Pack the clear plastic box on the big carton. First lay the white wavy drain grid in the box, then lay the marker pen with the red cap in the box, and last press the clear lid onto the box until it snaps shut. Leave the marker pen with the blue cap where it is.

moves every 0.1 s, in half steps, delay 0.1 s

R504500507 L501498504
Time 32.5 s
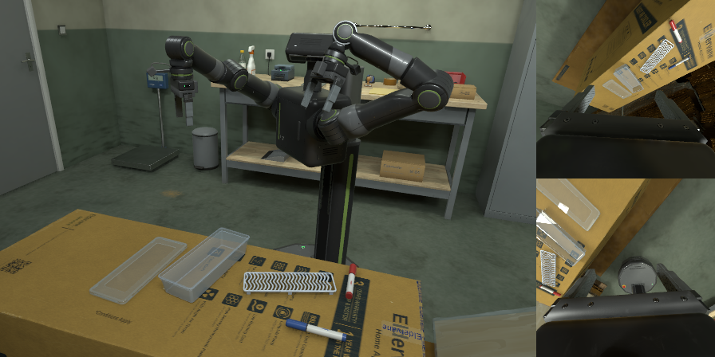C523 R434574547500600500456500590110e468546606 L533557524464590475542492410110e614541519

R504496507 L501494504e495498494
R504486507e500490500 L500484503e495490494
R502474506e500476500 L500472503e495476494
R502462506e500464500 L501460504e496464495
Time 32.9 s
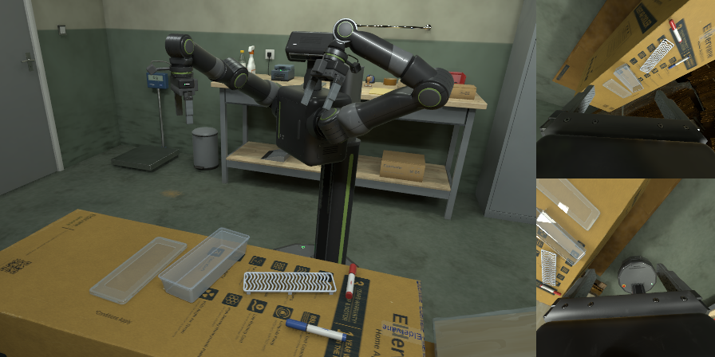C523 R434572547500600500456500590110e468544606 L533555523464590475542492410110e614540519

R504452507e500458500 L501450504e501452504
R504444507e501454502 L501442504e504442517
R502450506e500456500 L501448504e500452506
R502456506e500458500 L501454504e495460494
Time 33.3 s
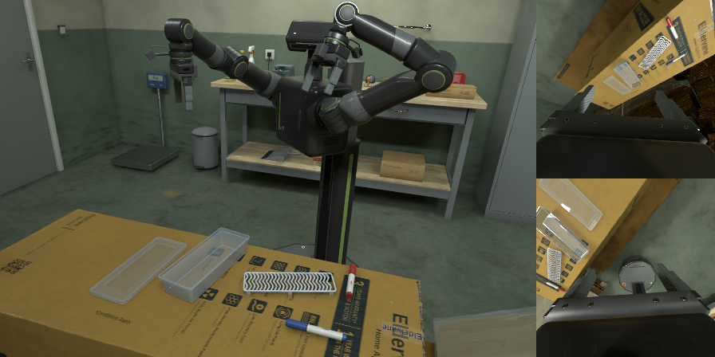C523 R434561547500600500456500590110e468535607 L533543524465590475542492410110e615528522

R501456504e500458500 L498454501e496458495
R501456504e500458500 L498454501e495460494
R502456506e500458500 L501454504e496460493
R502456506e500460500 L502456506e496460493
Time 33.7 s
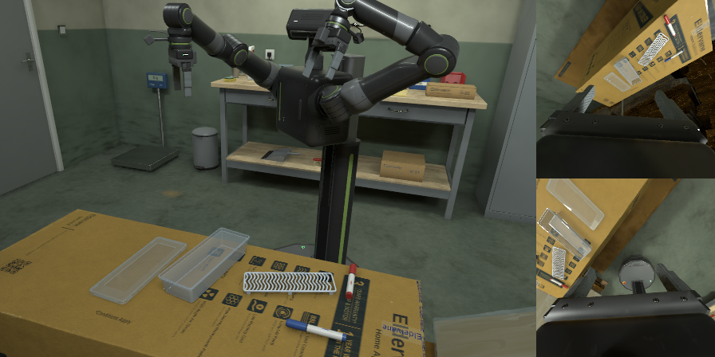C523 R434551547500600500456500590110e468525607 L533534523464590475542492410110e615518523

R505454506e500458500 L501454504e496460495
R502454506e500458500 L500452503e496458495
R502456506e500458500 L500454503e495460491
R502464506e499462498 L501462504e489472478
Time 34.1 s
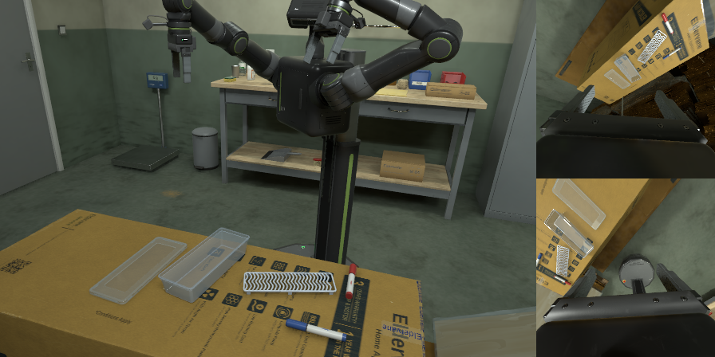C523 R434541547500600500456500590110e468515607 L533524524464590475542492410110e616508523

R502476506e500472497 L501474504e487484469
hold
hold
hold
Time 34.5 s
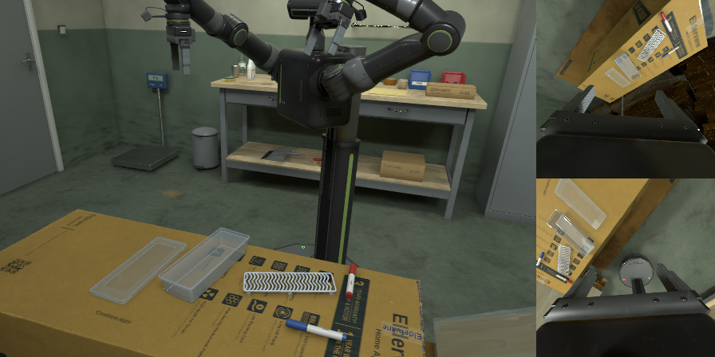C523 R434537546500600500456500590110e468508606 L533520524464590475542492410110e614504519

R505496509
hold
hold
L498498504500502500500
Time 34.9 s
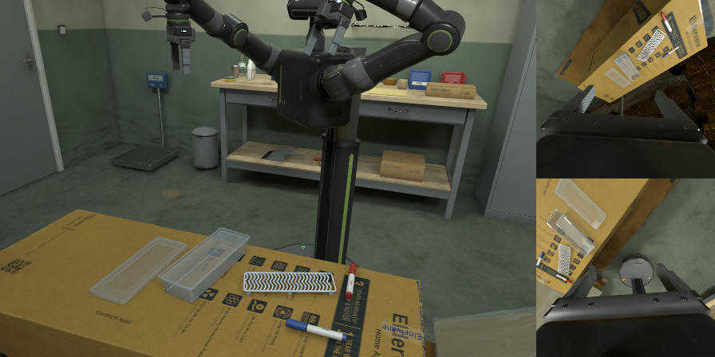C523 R434536547500600500456500590110e468508606 L533520524464590475542492410110e614504519

L490498506504506502500
L479500510508512504500
L466504513515518506500
L453506519521524509500
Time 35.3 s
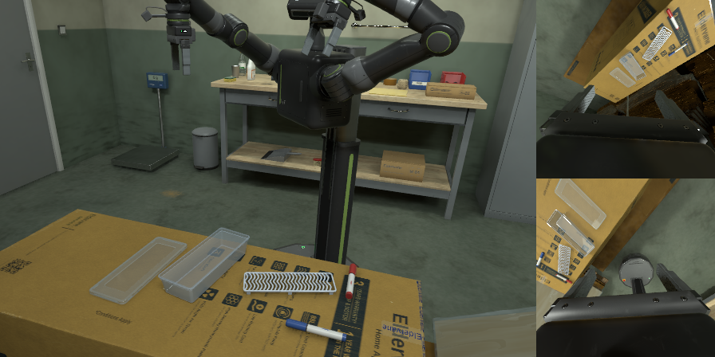C523 R434536547500600500456500590110e468508606 L528520525460591485534499406110e612505516

L441504520526530512500
L432502525531534516500
L425500526536536522500
L418494524541536531500e446554436
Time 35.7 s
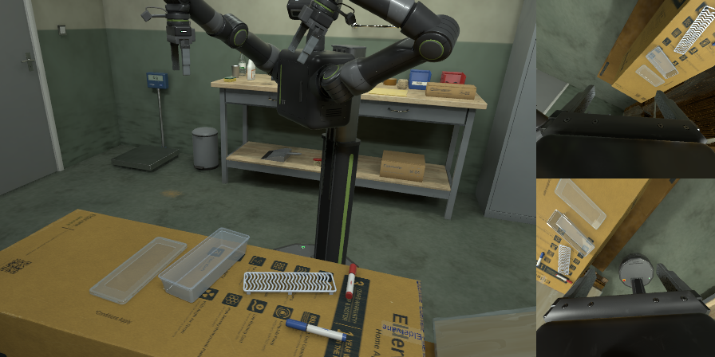C523 R434537547500600500456500590110e468508606 L513522529450585517509524403110e604509507

L411490515546532537500e446564438
L408486499550526541500e448570444
L406482482554518546500e452586449
L406484459558504551500e456596456
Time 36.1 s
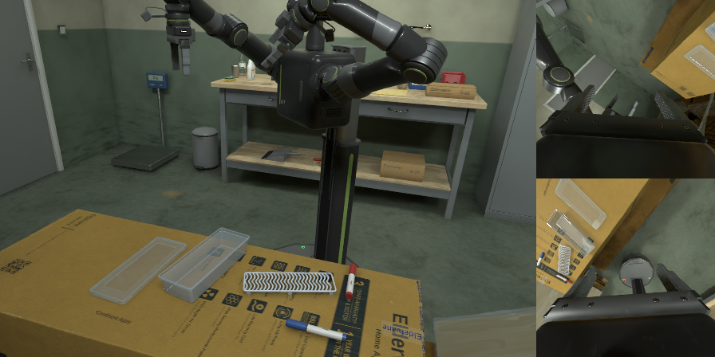C523 R434537546500600500456500590110e468508606 L496520529438559552481553418110e595519498

L406490425561488554500e463608466
L412494389558472556500e472612476
L423496356551454554500e483604489
L443504329541440546500
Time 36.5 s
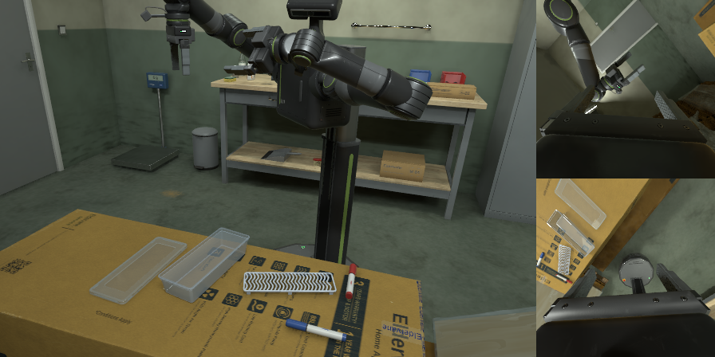C523 R434537546500600500456500590110e468508606 L475518509418503557462572442110e588541490

L463524307535428536500
L484544291532420526500
L509564286529418512500
L531582294531418503500
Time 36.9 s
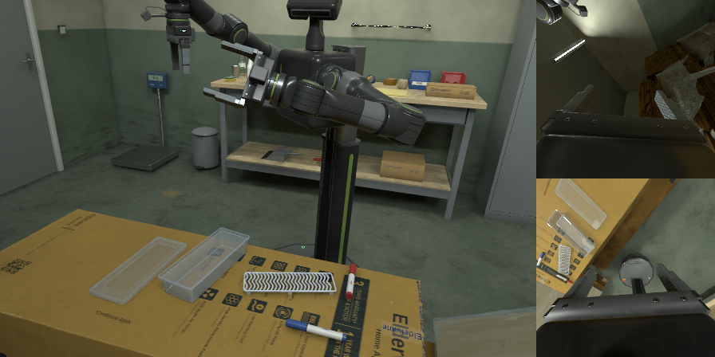C523 R434536546500600500456500590110e468508606 L468526465404472504475579444110e587558491

L545590311546424498500
L550596338566436504500
L547602369580448511500
L540618401586456512500
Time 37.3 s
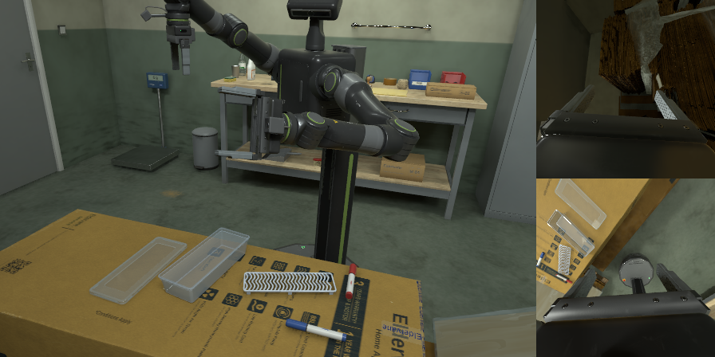C523 R434536546500600500456500590110e468508606 L478550422420487442496598482110e583571492

L532634432586462509500
L523640459582466507500
L516638484576472504500
L508630506571478501500
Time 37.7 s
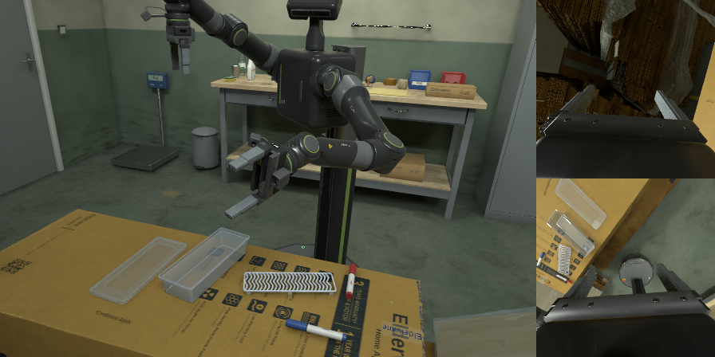C523 R434536546500600500456500590110e468508606 L483581411437526426488590542110e576580494

L502620524567484499500
L497604537560488500500
L496588542553490498500
L495574544544494497500
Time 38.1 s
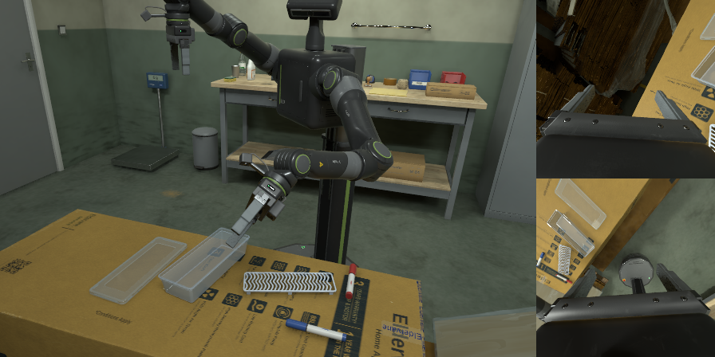C523 R434536546500600500456500590110e468508606 L482606417445558440482562576110e570586496

L493558542536496496500
L496542535529498497500
L498526528520498499500
L500512518510498499500
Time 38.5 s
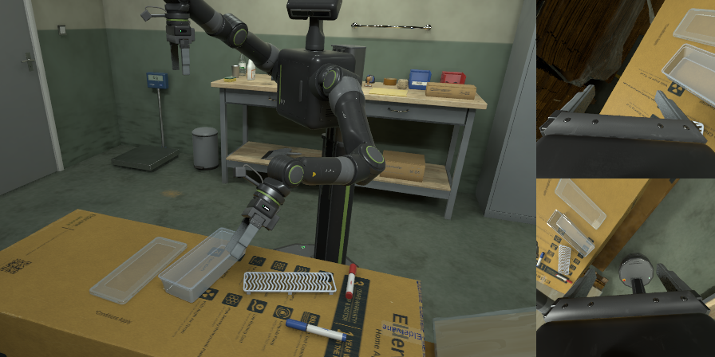C523 R434536546500600500456500590110e468508606 L481616424447570453482545587110e567588497

L502504509504500499500
hold
hold
hold
hold
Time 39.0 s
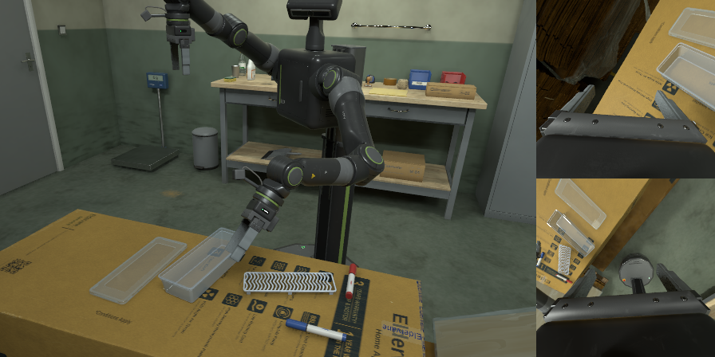C523 R434536546500600500456500590110e468508606 L481618425447572455482542589110e566588497

L501494504
L502492506
hold
hold
L505518519507502496488
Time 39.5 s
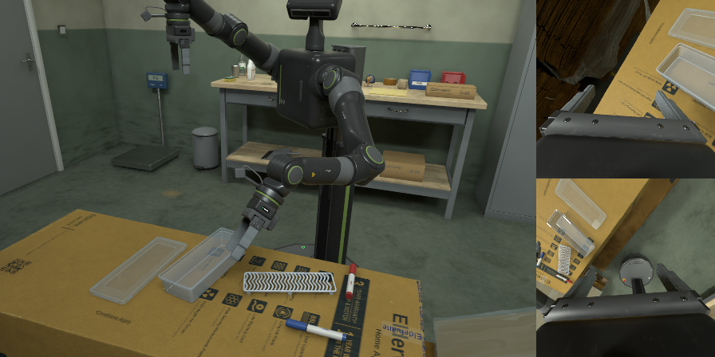C523 R434536546500600500456500590110e468508606 L481617426447572455481542589110e566588497

L511542538515504493500
L517562554522506489500
L520576564530508486500
L521582569532510486500
